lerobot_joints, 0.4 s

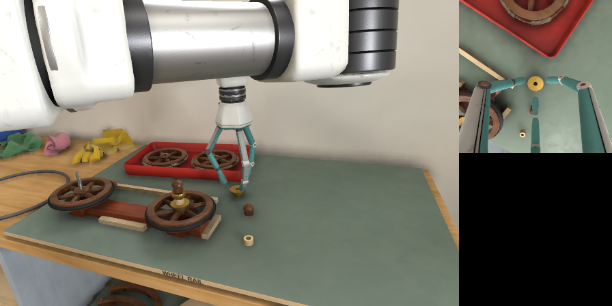R joints 90 50 -97 86 -91 82 -63, 570 -251 58, 0 0 -100, 15 -99 0, 52, tips 0 -32 200, 28 17 200, -28 16 199. Torso joints 374. Base. Camera -73 -492 415, 86 34 -38, 35 -94 -6
{"j1.pos": 89.9, "j2.pos": 50.3, "j3.pos": -96.6, "j4.pos": 85.5, "j5.pos": -91.0, "j6.pos": 82.0, "j7.pos": -63.1, "grip.pos": 30, "thumb_x.pos": 0.0, "thumb_y.pos": -32.2, "thumb_z.pos": 199.7, "index_x.pos": 27.9, "index_y.pos": 16.5, "index_z.pos": 199.7, "middle_x.pos": -28.2, "middle_y.pos": 16.1, "middle_z.pos": 199.3, "t1.pos": 373.8, "forward.pos": 0.0, "left.pos": 0.0, "turn_left.pos": 0.0}

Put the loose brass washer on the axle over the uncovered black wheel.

{"j1.pos": 88.6, "j2.pos": 50.1, "j3.pos": -96.8, "j4.pos": 85.1, "j5.pos": -91.6, "j6.pos": 80.8, "j7.pos": -63.2, "grip.pos": 30, "thumb_x.pos": 0.0, "thumb_y.pos": -32.4, "thumb_z.pos": 199.7, "index_x.pos": 27.9, "index_y.pos": 16.5, "index_z.pos": 199.8, "middle_x.pos": -27.6, "middle_y.pos": 15.8, "middle_z.pos": 199.4, "t1.pos": 373.8, "forward.pos": 0.0, "left.pos": 0.1, "turn_left.pos": 0.0}
